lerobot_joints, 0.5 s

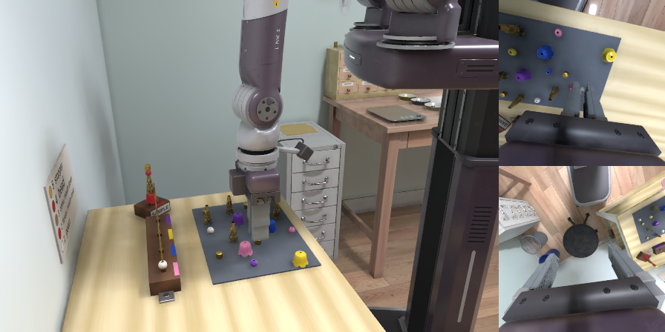R joints -11 5 11 131 0 34 11, 321 -138 330, 0 0 -100, 0 100 0, 94. L joints 31 37 54 83 0 6 -11, 332 351 56, 0 0 -100, -33 94 0, 13. Torso joints 835. Base. Camera 285 980 431, 9 -92 -37, -100 -9 -2
{"right_j1.pos": -10.9, "right_j2.pos": 4.5, "right_j3.pos": 10.5, "right_j4.pos": 131.5, "right_j5.pos": 0.0, "right_j6.pos": 33.6, "right_j7.pos": 11.0, "right_grip.pos": 100, "left_j1.pos": 30.8, "left_j2.pos": 37.1, "left_j3.pos": 54.4, "left_j4.pos": 82.6, "left_j5.pos": 0.0, "left_j6.pos": 5.7, "left_j7.pos": -11.4, "left_grip.pos": 14, "t1.pos": 834.8, "forward.pos": 0.0, "left.pos": 0.0, "turn_left.pos": 0.0}

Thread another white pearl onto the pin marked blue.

{"right_j1.pos": -10.9, "right_j2.pos": 4.4, "right_j3.pos": 10.5, "right_j4.pos": 131.6, "right_j5.pos": 0.0, "right_j6.pos": 33.5, "right_j7.pos": 10.9, "right_grip.pos": 100, "left_j1.pos": 26.1, "left_j2.pos": 39.9, "left_j3.pos": 41.6, "left_j4.pos": 73.0, "left_j5.pos": 0.1, "left_j6.pos": 25.5, "left_j7.pos": -6.8, "left_grip.pos": 12, "t1.pos": 834.7, "forward.pos": -0.3, "left.pos": 0.1, "turn_left.pos": 0.0}
